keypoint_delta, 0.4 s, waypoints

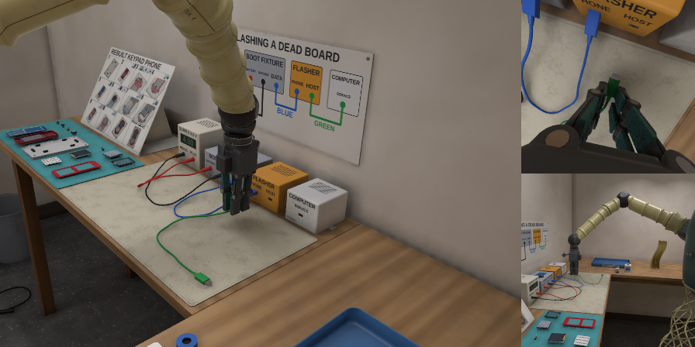R -38 515 964, -1 100 1, 68 1 -73, 15. Camera 1371, 2 41 91, 100 -4 0

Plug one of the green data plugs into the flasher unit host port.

R511511511512500490492500512
